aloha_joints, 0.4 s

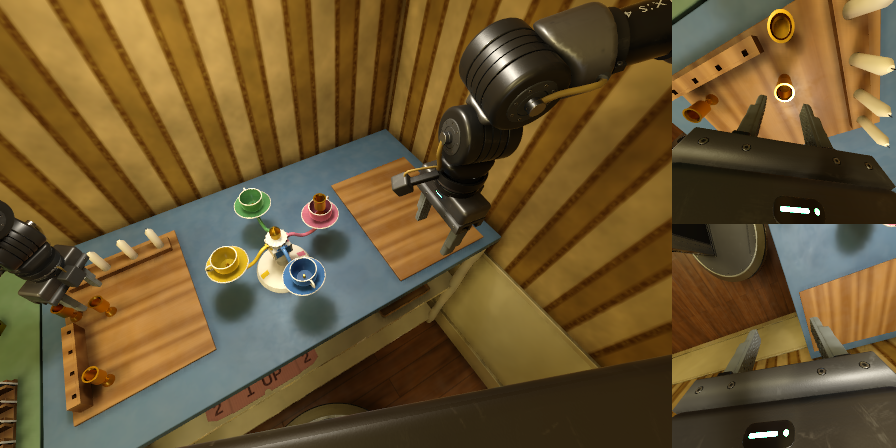R joints 113 35 -115 132 -69 6 -100, 410 -234 1080, 0 0 -100, 97 24 0, 70. L joints 83 55 -117 81 -58 1 11, 497 494 875, 0 0 -100, 96 -27 0, 48. Torso joints 843. Base. Camera 123 -11 1530, 59 -10 -80, -16 -99 0
[1.450, 0.953, -2.037, 1.406, -1.005, 0.024, 0.199, 0.43, 1.971, 0.614, -2.004, 2.301, -1.211, 0.112, -1.742, 0.63, 0.843, 0.000, 0.000, 0.000]

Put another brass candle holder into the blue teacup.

[1.428, 0.970, -2.028, 1.393, -0.987, 0.013, 0.238, 0.43, 1.971, 0.613, -2.004, 2.301, -1.211, 0.113, -1.742, 0.63, 0.843, 0.000, 0.000, 0.000]
